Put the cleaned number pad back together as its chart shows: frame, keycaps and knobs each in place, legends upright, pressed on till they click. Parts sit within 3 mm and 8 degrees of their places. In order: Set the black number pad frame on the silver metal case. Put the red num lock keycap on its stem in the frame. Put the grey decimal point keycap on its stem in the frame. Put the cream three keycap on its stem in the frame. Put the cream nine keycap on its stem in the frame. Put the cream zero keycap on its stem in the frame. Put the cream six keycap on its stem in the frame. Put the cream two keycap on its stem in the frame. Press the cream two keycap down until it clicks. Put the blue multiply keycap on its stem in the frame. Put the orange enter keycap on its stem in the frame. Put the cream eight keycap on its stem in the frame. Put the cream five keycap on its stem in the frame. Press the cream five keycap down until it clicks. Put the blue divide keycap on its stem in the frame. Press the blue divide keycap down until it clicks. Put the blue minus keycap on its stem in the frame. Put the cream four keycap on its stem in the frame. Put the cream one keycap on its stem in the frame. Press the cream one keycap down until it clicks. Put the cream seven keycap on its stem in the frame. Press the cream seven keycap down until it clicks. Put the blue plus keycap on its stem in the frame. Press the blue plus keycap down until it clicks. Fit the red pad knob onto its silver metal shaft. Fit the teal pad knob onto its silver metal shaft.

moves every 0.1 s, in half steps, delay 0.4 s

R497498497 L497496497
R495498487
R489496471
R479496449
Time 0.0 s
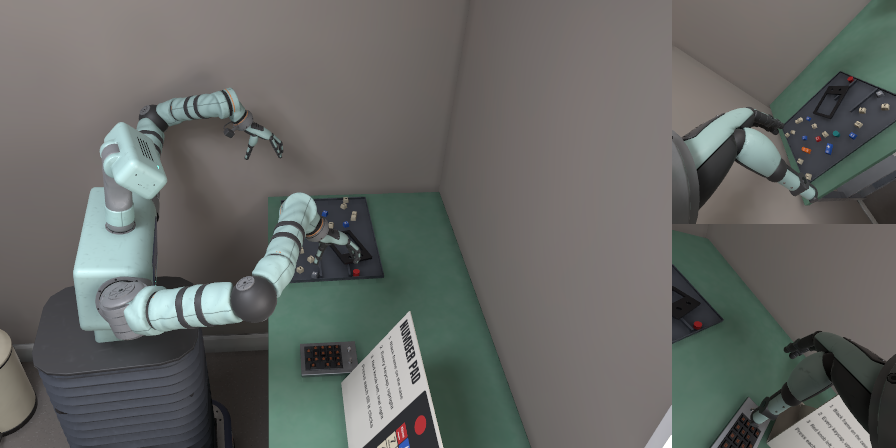C539 R504770538500600500598500518081t513490603i518589604m503590605e463726460 L449761642500600500402500482081t513510603i518411604m503411605e363746664

R470498425
R464496409
R463496402
R462498400
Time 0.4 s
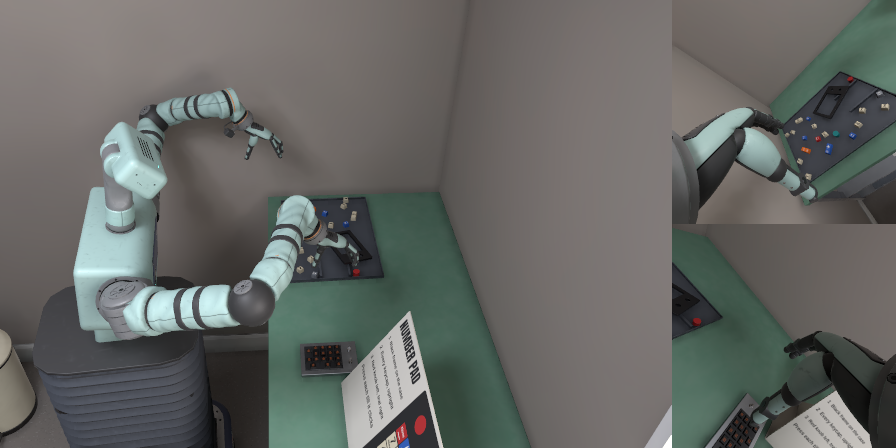C539 R503770533500600500598500519081t513490603i518589604m503590605e462726457 L449761642500600500402500482081t513510603i518411604m503411605e363746664

R460498399
R462498400
R462498400
R463496407
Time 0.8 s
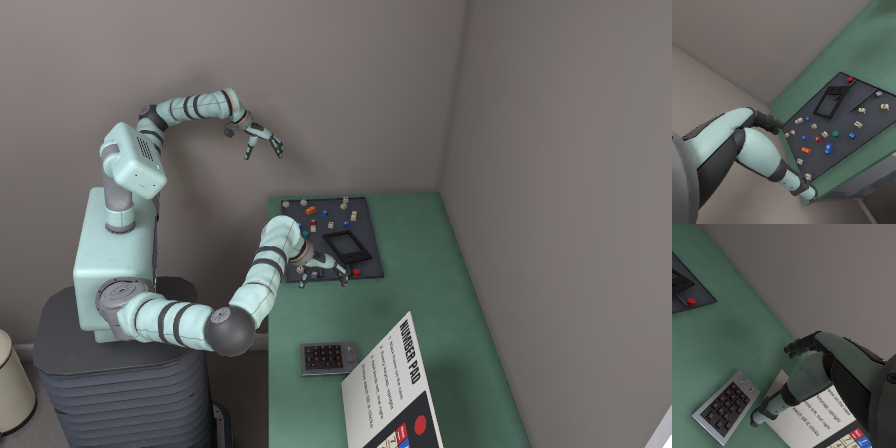C539 R495770514501600500598499519081t513490603i518589604m503590605e454726439 L448761641500600500402500482081t513510603i518411604m503411605e363746664

R466498415
R473498433
R482496457
R491496476
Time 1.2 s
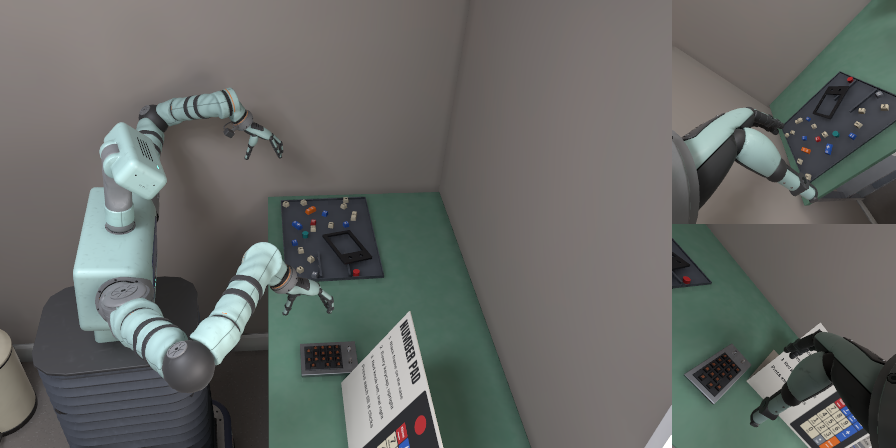C539 R487770492501600500598499519081t513490603i518589604m503590605e438727419 L449761641500600500402500482081t513510603i518411604m503411605e363746664

hold
hold
R498498499
hold
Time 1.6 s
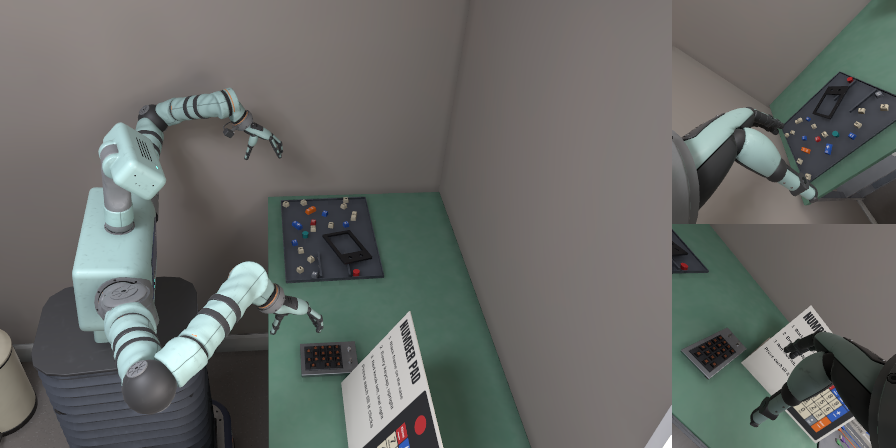C539 R482770479500600500598500519081t513490603i518589604m503590605e424729409 L448761641500600500402500482081t513510603i518411604m503411605e363746664

hold
R496496498
R495494498
hold
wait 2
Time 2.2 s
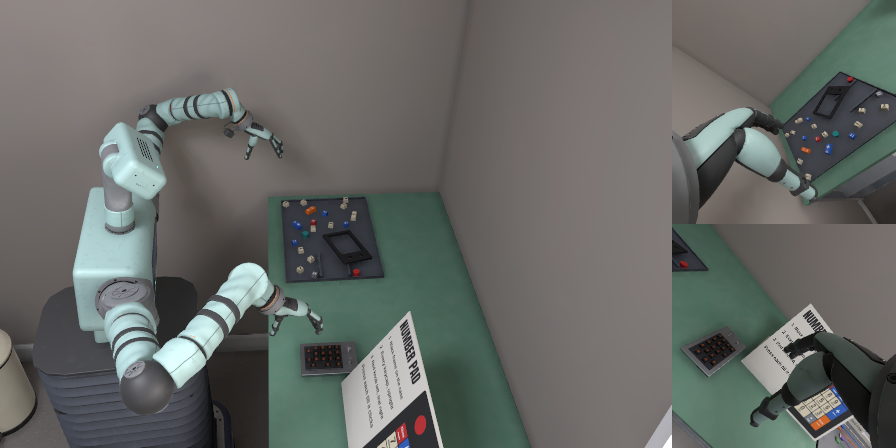C539 R482770479500600500598500519081t513490603i518589604m503590605e422729409 L449761641500600500402500482081t513510603i518411604m503411605e363746664

B501500495
B502499483
B503497467
B505496452
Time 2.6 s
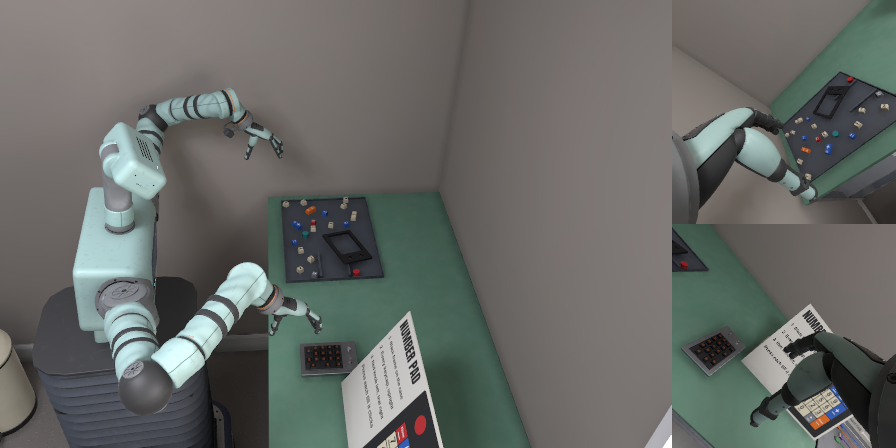C539 R482769479500600500598500519081t513490603i518589604m503590605e422729409 L449761641500600500402500482081t513510603i518411604m503411605e363746664

B506495442
B506495436
B507495434
B507495437
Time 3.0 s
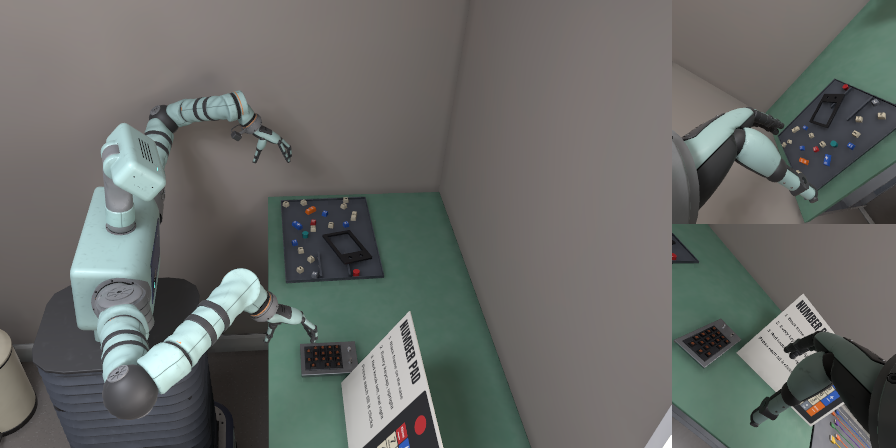C539 R479769470500600500599500511081t513490603i518589604m503590605e416729405 L458761635500600500401500489081t513510603i518411604m503411605e371746664

B505496446
B504497457
B503498472
B501499488
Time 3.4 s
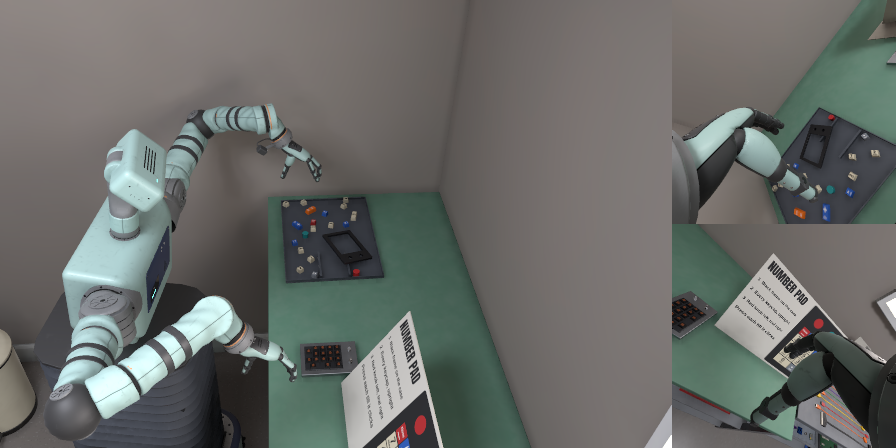C539 R469769446500600500600500491081t513490603i518589604m503590605e395729396 L480761612500600500400500509081t513510603i518411604m503411605e400746658

hold
hold
hold
hold
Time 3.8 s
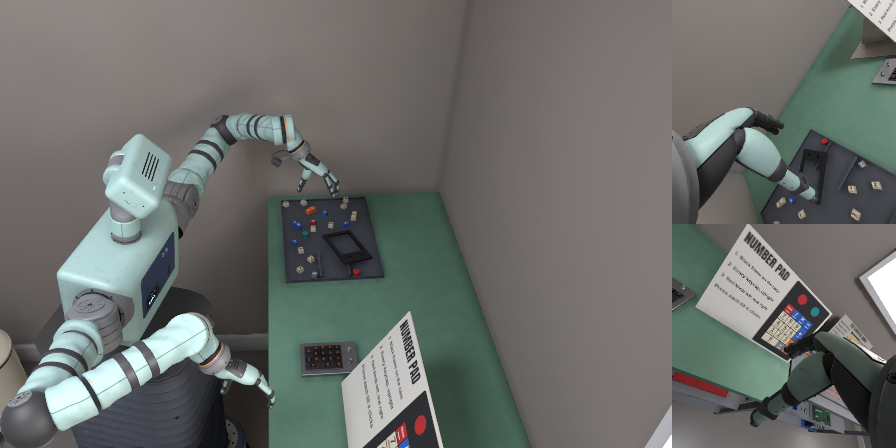C539 R460769434500600500598500480081t513490603i518589604m503590605e379729392 L491761597500600500402500520081t513510603i518411604m503411605e419746652

hold
hold
hold
hold
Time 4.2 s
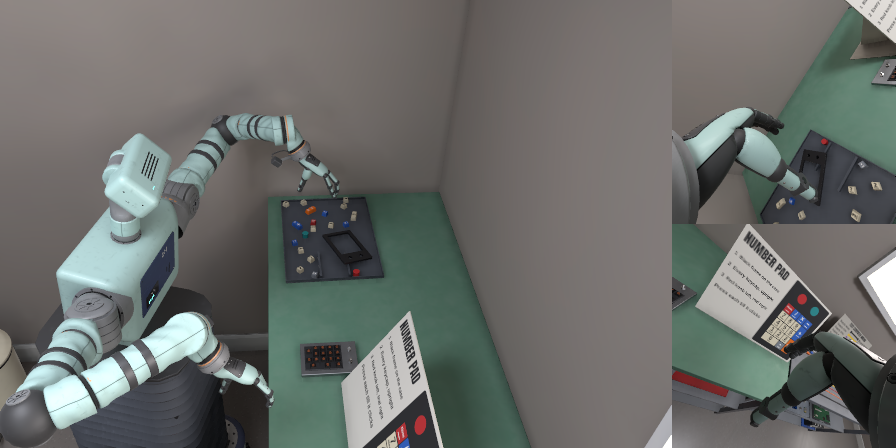C539 R460769435500600500598500480081t513490603i518589604m503590605e379729392 L490761598500600500402500520081t513510603i518411604m503411605e420746651

E508504
E528514
E550525
E560530
E548524
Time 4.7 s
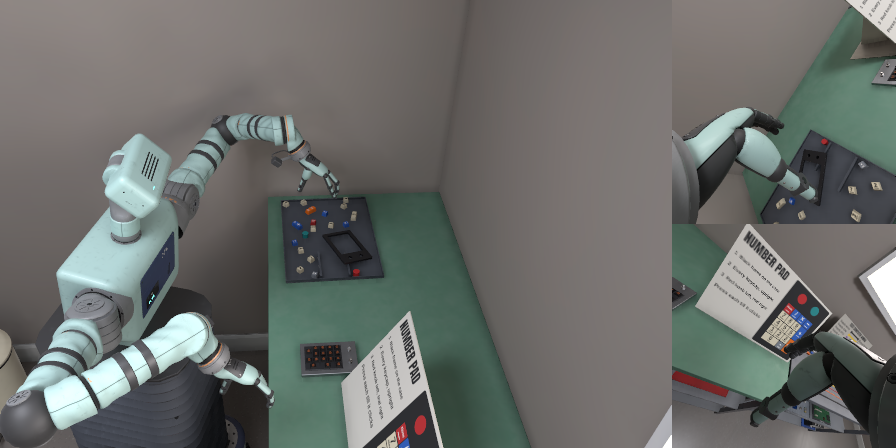C539 R460769435500600500598500480081t513490603i518589604m503590605e379729392 L491761598500600500402500520081t513510603i518411604m503411605e419746651

hold
hold
hold
hold
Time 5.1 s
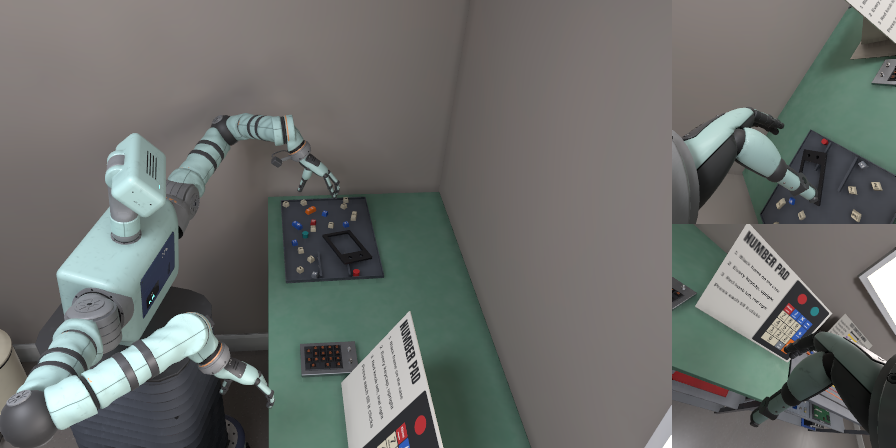C539 R460769435500600500598500480081t513490603i518589604m503590605e379729392 L491761598500600500402500520081t513510603i518411604m503411605e419746651

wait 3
Lm500502500
Li498500500m500517498
Li496500500m500540486
Li496500500m501548466
Li497500500m502534461
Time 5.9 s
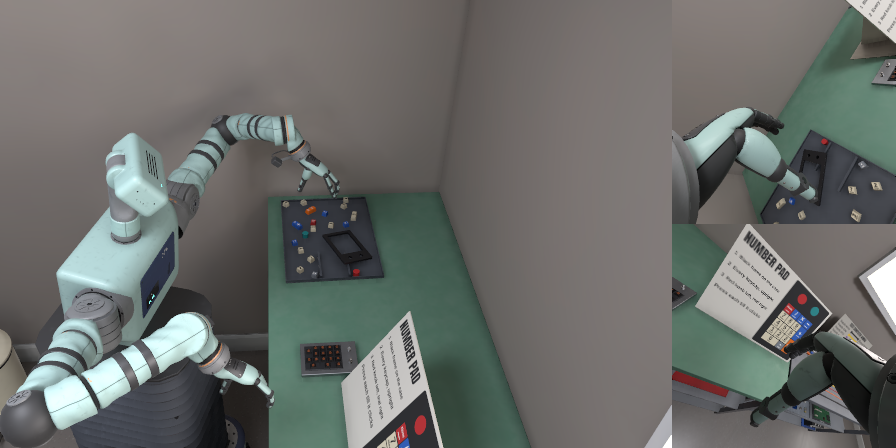C539 R460769435500600500598500480081t513490603i518589604m503590605e379729392 L491761598500600500402500520081t513510603i518411604m503411605e419746651

Lm502514471
Lm501503487
hold
hold
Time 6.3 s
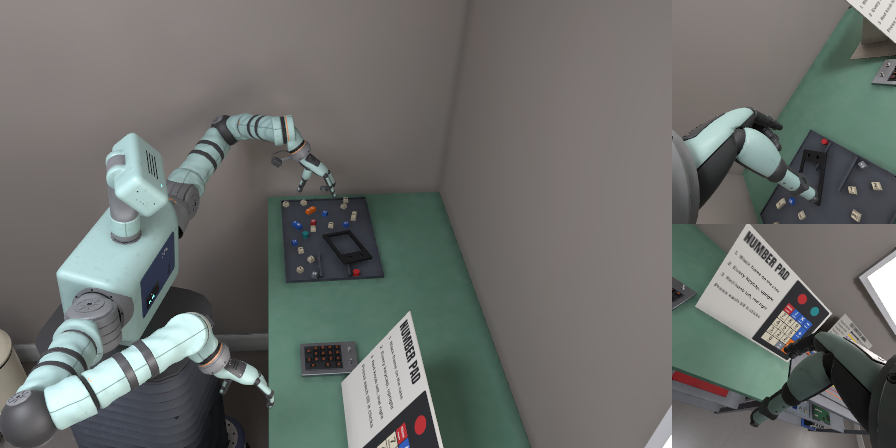C539 R460769435500600500598500480081t513490603i518589604m503590605e379729392 L491761598500600500402500520064t513510603i514411604m504456583e419746651

L500498500
L506498500497498497500
L519498500494494494500
L533500502490490491500e509502497
L546500502487486488500e513508498
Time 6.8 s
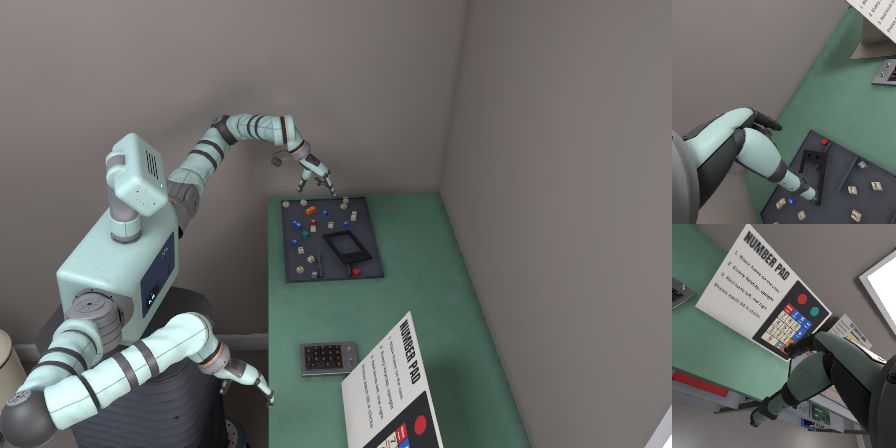C539 R460769435500600500598500480081t513490603i518589604m503590605e379729392 L491761598500600500402500520061t513511603i513411604m505463563e419746651

L558502503484484483500
L570504505482482478500
L578504505481484473500
L586500506482486469500e523510493
